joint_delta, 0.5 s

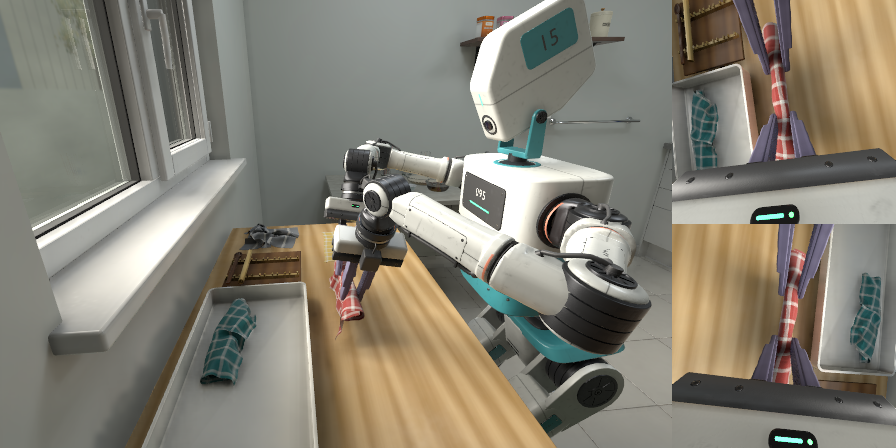R joints 102 19 -88 93 -82 72 -17, 482 57 93, 17 37 -91, 98 2 18, 22. L joints 94 53 -79 107 -79 80 -37, 480 157 93, 17 -37 -91, -98 -1 -18, 21. Torso joints 212. Base. Camera 561 803 485, -7 -94 -34, -100 8 -1

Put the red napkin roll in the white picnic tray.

R497420488393455475465496 L498521490438478469405497 B500500500
